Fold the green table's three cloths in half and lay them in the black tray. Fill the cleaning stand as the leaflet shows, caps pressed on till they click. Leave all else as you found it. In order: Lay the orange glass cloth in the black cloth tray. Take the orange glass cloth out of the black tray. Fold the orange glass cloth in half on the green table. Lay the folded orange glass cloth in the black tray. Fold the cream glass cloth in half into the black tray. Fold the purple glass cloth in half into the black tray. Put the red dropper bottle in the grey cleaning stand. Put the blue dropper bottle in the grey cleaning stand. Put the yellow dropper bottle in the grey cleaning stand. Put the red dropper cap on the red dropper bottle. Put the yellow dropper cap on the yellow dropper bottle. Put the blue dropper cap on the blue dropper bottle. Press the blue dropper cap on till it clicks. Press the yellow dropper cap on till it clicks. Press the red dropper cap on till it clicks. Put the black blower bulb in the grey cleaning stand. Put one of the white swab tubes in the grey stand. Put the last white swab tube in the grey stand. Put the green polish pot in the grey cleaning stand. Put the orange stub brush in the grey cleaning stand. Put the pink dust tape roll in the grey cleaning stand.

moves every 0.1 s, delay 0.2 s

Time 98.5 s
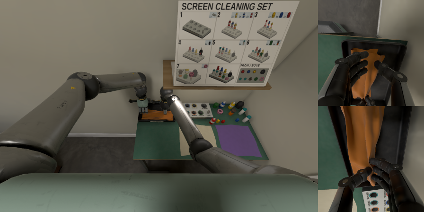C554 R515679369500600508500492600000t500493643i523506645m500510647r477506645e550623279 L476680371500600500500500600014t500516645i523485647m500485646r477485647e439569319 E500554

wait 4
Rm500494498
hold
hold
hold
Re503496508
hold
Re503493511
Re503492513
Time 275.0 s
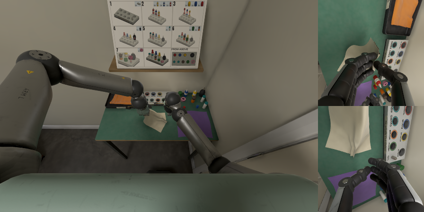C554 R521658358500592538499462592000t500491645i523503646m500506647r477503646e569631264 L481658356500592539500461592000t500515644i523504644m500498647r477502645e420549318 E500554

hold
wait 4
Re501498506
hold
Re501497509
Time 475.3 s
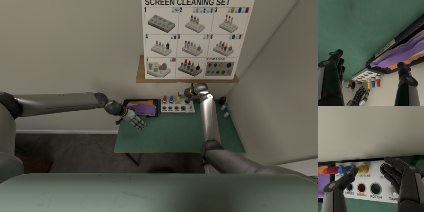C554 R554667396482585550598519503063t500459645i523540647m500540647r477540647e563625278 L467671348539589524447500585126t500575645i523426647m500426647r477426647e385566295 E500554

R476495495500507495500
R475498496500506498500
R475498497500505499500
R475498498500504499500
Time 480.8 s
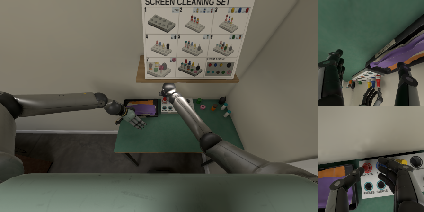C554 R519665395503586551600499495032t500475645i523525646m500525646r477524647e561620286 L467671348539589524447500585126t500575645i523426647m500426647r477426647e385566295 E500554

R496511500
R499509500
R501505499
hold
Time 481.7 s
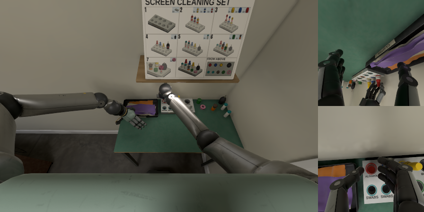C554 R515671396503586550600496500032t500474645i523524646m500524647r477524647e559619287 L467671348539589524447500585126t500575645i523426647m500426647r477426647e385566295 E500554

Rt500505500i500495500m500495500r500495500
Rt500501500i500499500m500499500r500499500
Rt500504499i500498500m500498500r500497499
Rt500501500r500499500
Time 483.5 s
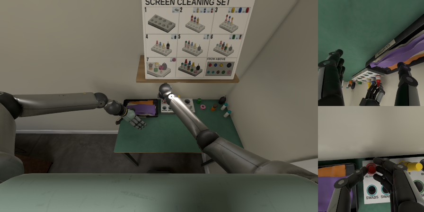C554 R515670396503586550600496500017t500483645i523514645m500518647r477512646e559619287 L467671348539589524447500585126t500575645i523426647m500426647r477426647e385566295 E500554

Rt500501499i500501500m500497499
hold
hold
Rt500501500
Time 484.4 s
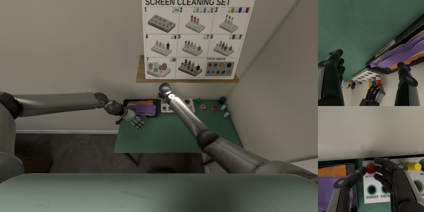C554 R515670396503586550600496500018t500482645i523516646m500518647r477513647e559619287 L467671348539589524447500585126t500575645i523426647m500426647r477426647e385566295 E500554

R501500499m500498500
hold
hold
Rt500501500m500499500
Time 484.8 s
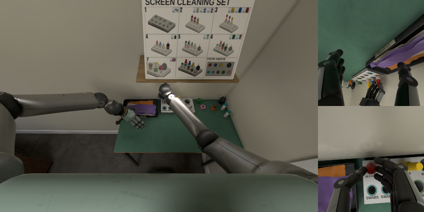C554 R515671396503586550600496500018t500482645i523516646m500518647r477513647e558619287 L467671348539589524447500585126t500575645i523426647m500426647r477426647e385566295 E500554

Rt500499500m500500499
Ri500501500m500501500
Rr500501500
Rt500498500i500502500m500501500r500502500
Rt500498500i500502500m500502500r500503500
Rt500495500i500505500m500505500r500506500
Rt500494500i500506500m500506500r500509500
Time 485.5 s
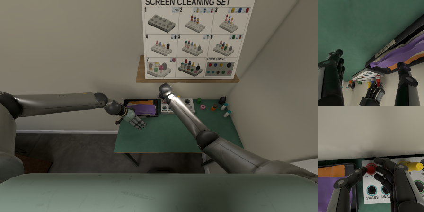C554 R515671396503586550600496500021t500481645i523517646m500519647r477514647e558619287 L467671348539589524447500585126t500575645i523426647m500426647r477426647e385566295 E500554

hold
Rm500502500
Ri500502500m500499500
Rm500499500
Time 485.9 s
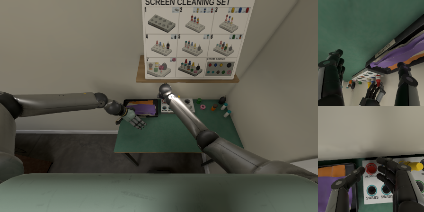C554 R515671396503586550600496500031t500476645i523522646m500524647r477522647e558619287 L467671348539589524447500585126t500575645i523426647m500426647r477426647e385566295 E500554

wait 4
R501497499
R501493498
R502489497
R504488497
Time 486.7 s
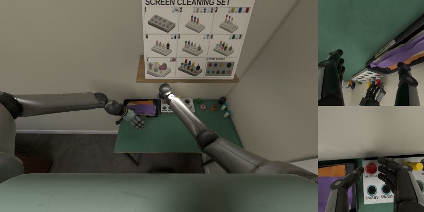C554 R515671396503586550600496500032t500474645i523524646m500524647r477524647e558619287 L467671348539589524447500585126t500575645i523426647m500426647r477426647e385566295 E500554

R507489497
R511491497e507500500
R515495498e508501499
R517497499e507502498
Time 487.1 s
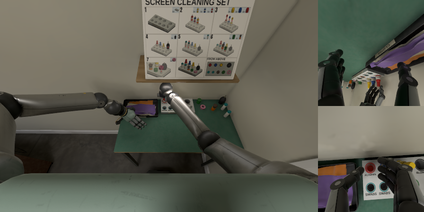C554 R517666395503586551600496500032t500474645i523524646m500524647r477524647e560619286 L467671348539589524447500585126t500575645i523426647m500426647r477426647e385566295 E500554

R516499498e505502497
R516499499e504501498
R516502500e504501499
R515505501e504500500
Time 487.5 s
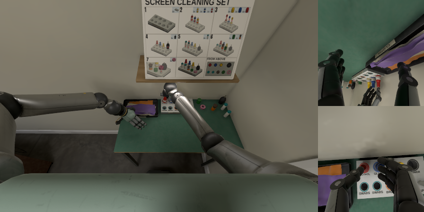C554 R523665395503586551600496500033t500474645i523524646m500524647r477524647e564621285 L467671348539589524447500585126t500575645i523426647m500426647r477426647e385566295 E500554

R513510501499500500500t500504499e503499501
R510515501t500507498
R508518500t500510498
R508520500t500511498
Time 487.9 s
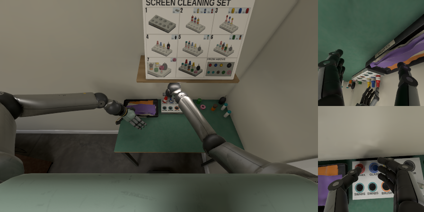C554 R528665397502586551600498501039t500467646i523524646m500524647r477524647e566621285 L467671349539589524447500585126t500575645i523426647m500426647r477426647e386566296 E500554

R508521500t500512499
Rt500513499
Rt500514499
Rt500515499
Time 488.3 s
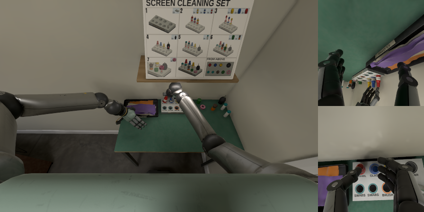C554 R528666398499585552600500502038t500469645i523524646m500524647r477524647e565622285 L467671349539589524447500585126t500575645i523426647m500426647r477426647e386567297 E500554

Rt500515499
Rt500516498
Rt500516498
Rt500516498
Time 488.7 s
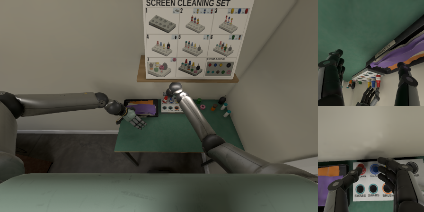C554 R527666398498585552600501502036t500470645i523524646m500524647r477524647e565622285 L467671350539589524447500585126t500575645i523426647m500426647r477426647e387567297 E500554

Rt500517498
hold
hold
Rt500516497
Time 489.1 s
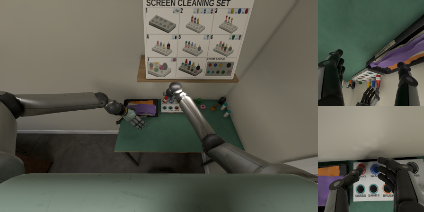C554 R527666398498585552600501502034t500472645i523524646m500524647r477524647e565622285 L467671350539589524447500585126t500575645i523426647m500426647r477426647e387567297 E500554

hold
hold
Rt500516497
hold
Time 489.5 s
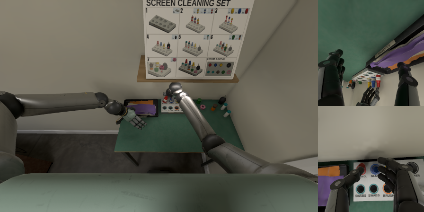C554 R527666398498585552600501502032t500474645i523524646m500524647r477524647e565622285 L467671350539589524447500585126t500575645i523426647m500426647r477426647e387567297 E500554

hold
Rt500502499
Rt500491501
Rt500488502
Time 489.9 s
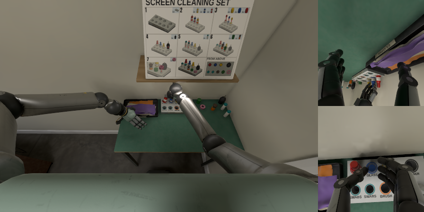C554 R529671397501587550600498501020t500486643i523524646m500524647r477524647e565621284 L467671349539589524447500585126t500575645i523426647m500426647r477426647e386566296 E500554

Rt500490502
R500499498
Rt500499500i500499500m500498500r500498500
Rt500502500r500499500
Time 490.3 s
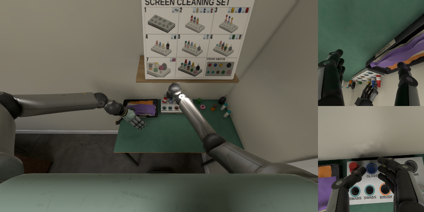C554 R529671396503587550600496501029t500478644i523524646m500524647r477524647e566621284 L467670348539589524447500585126t500575645i523426647m500426647r477426647e385566295 E500554

Rt500506498i500498499m500497499r500497499
Rt500501500i500498500m500499500r500499500
hold
Rt500498501
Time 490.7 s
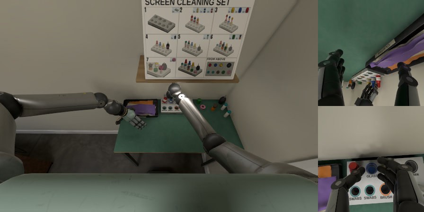C554 R529671396503587550600496501027t500478645i523523646m500522647r477522647e565621284 L467671348539589524447500585126t500575645i523426647m500426647r477426647e385566295 E500554

hold
hold
hold
hold
Rt500503500i500498500m500496500r500497500
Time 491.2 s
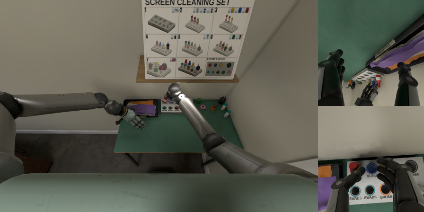C554 R529671396503587550600496501027t500477645i523522646m500522647r477522647e565621284 L467671348539589524447500585126t500575645i523426647m500426647r477426647e385566295 E500554

Rt500505500i500496500m500494500r500495500
Ri500496500r500495500
Rt500501500i500500501m500499500r500499500
Rt500504499i500499500m500497499r500498500
Rt500508497i500497499m500495498r500497499
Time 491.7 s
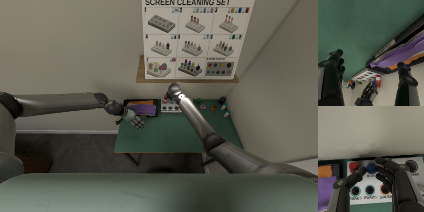C554 R529671396503587550600496501019t500481645i523518646m500518647r477518647e565621284 L467671348539589524447500585126t500575645i523426647m500426647r477426647e385566295 E500554

Rt500510496i500495498r500496498
R501499499m500494498r500496499
Rt500506498m500493498
Rt500504499i500499500r500499500
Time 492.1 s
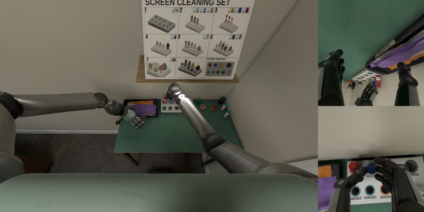C554 R529671396503587550600496501016t500484644i523516645m500518647r477515645e565621284 L467671348539589524447500585126t500575645i523426647m500426647r477426647e385566295 E500554

R501498499t500503499
R501497499m500493498
R501497499t500503500i500501501m500494499
R501496499t500502500m500495499r500501501
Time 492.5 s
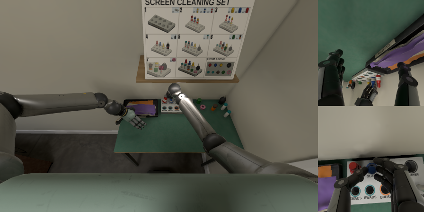C554 R529671396503587550600496501016t500484644i523514645m500518647r477513645e565621284 L467671348539589524447500585126t500575645i523426647m500426647r477426647e385566295 E500554

hold
Rt500502499i500501500r500502500
Rt500501500m500496499r500501500
Ri500501500r500501500
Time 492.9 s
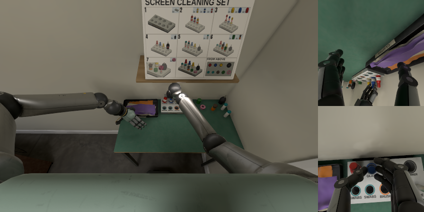C554 R529670396503587550600496501017t500483645i523515646m500518647r477514646e565621284 L467671348539589524447500585126t500575645i523426647m500426647r477426647e385566295 E500554

Rt500501500r500501501
Rt500501499i500501500m500497499
Rr500501500
Rt500501499
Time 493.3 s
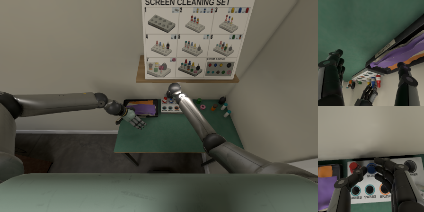C554 R529670396503587550600496501017t500482645i523516646m500518647r477515646e565621284 L467671348539589524447500585126t500575645i523426647m500426647r477426647e385566295 E500554

R501501499t500501500
R501502499t500502499m500497499
R501502499t500504499i500499500m500496499r500499500
hold
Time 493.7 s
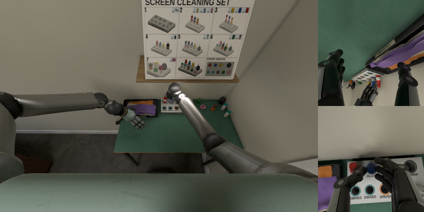C554 R529670396503587550600496501018t500482645i523517646m500517647r477516646e565621284 L467671348539589524447500585126t500575645i523426647m500426647r477426647e385566295 E500554

R501500498
hold
Rt500502499
Rt500501500i500501500
